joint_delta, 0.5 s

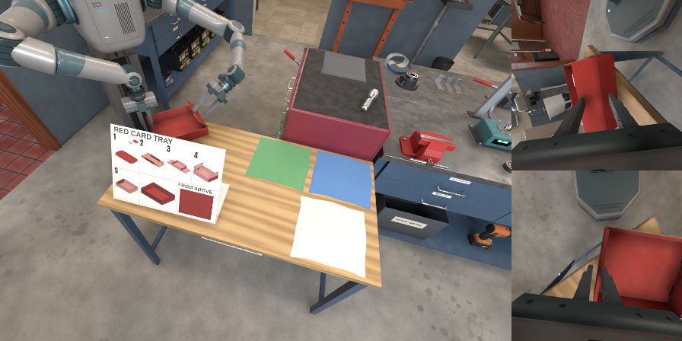R joints 100 30 -123 115 -94 60 -83, 520 -137 868, 0 1 -100, 23 97 1, 20. L joints 62 44 -78 89 120 -62 14, 579 109 877, -19 -76 -62, 14 60 -78, 57. Torso joints 726. Base. Camera 1441 -411 1650, -41 48 -78, 69 72 8

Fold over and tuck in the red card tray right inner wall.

R494497498496496497501501 L508492487505478506516501 T499 B500500500
